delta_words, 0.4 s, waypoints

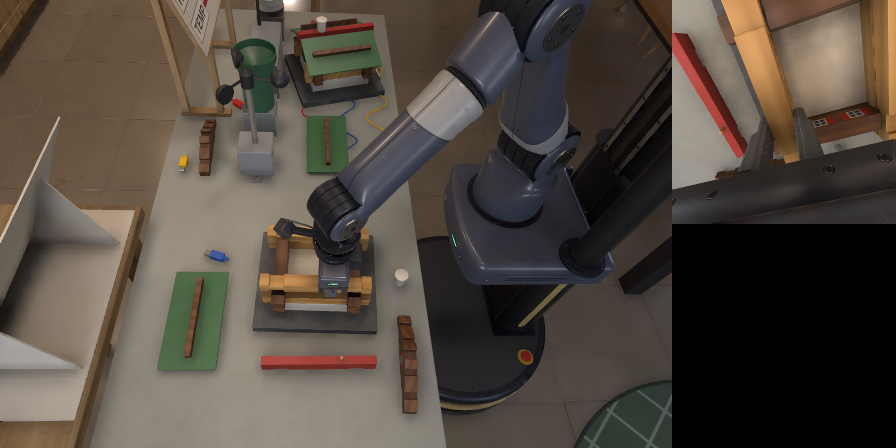R 29 722 369, 0 100 0, 1 0 100, 23. Base. Camera 839, 4 82 57, 100 -5 0

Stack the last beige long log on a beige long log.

R right 1 down 9 tipaway 0 close 23 B500500500
